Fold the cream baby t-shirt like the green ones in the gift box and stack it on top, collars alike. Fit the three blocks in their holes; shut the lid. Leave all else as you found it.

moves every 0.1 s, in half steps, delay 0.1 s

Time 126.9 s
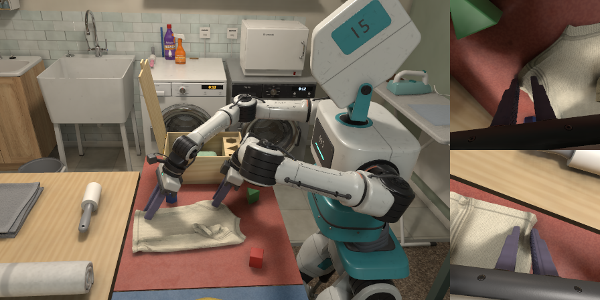C530 R441691471453587484469501595010e518623540 L496691491459591507494505400011e523603416

hold
L500504500
R498508502 L498506500
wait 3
R500508498 L500506498
R500508496 L500506494
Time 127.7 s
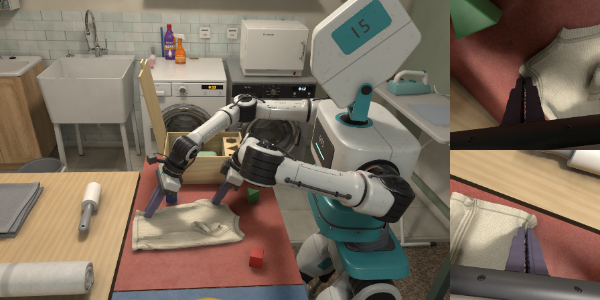C530 R441691471453587484469501595004e518623540 L495691491459591507494505400004e523604416

R502508494 L497506492
R502508494 L497506492
R503508492 L497506492
R503508492 L497506492
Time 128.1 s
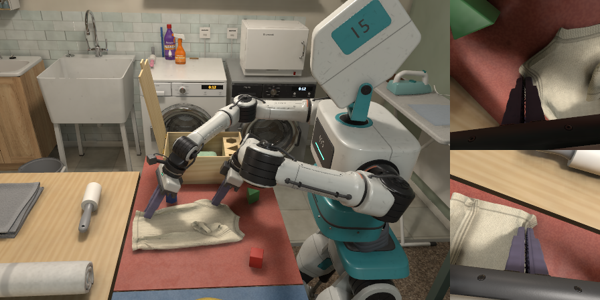C530 R441691470453587484469500595004e518623539 L495691490459591508494506400003e523603415

R503508492 L497508490
R503506492 L497508490
R503508492 L499508490
R502508494
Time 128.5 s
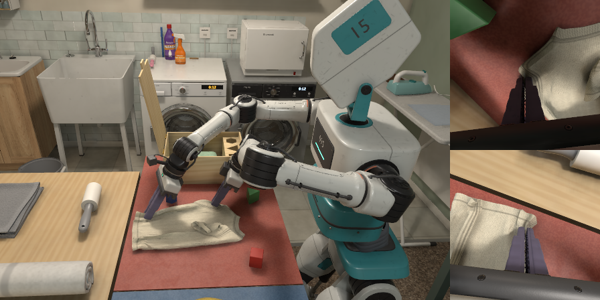C530 R441691469453587484469500595004e518623538 L495691489459591508494506400003e523603413

R502508496
L498506496
L500506496500500498500
hold
